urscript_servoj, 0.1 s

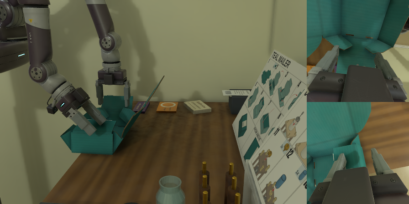R joints -24 36 51 96 26 -45 2, 461 -83 893, 67 -4 -74, -6 -100 -1, 68. L joints -8 56 4 102 1 19 -86, 453 134 894, -3 0 -100, -100 5 3, 94. Torso joints 805. Base. Camera 768 -846 1225, -16 94 -31, 99 15 -4
servoj([-0.4268, 0.6247, 0.8972, 1.6700, 0.4584, -0.7836, 0.0434]) # right
rq_move(72) # right
servoj([-0.1376, 0.9842, 0.0677, 1.7808, 0.0120, 0.3379, -1.4993]) # left
rq_move(0) # left
set_torso([0.805])
set_base([0.000, 0.000, 0.0000])

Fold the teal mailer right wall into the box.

servoj([-0.4280, 0.6275, 0.8963, 1.6710, 0.4642, -0.7805, 0.0352]) # right
servoj([-0.1396, 1.0310, 0.0581, 1.7289, 0.0236, 0.4157, -1.4817]) # left
